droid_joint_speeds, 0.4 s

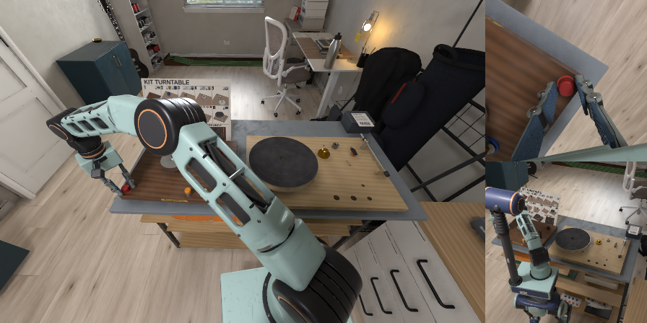R joints -38 58 29 57 -26 70 28, 440 506 75, 0 -1 -100, -59 81 -1, 33. Torso joints 356. Base. Camera -2 125 641, 66 -9 -74, -14 -99 0

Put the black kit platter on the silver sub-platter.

[0.01, -0.04, 0.01, 0.00, 0.01, 0.01, -0.01, 0.75, 0.001, 0.000, 0.000, 0.000]
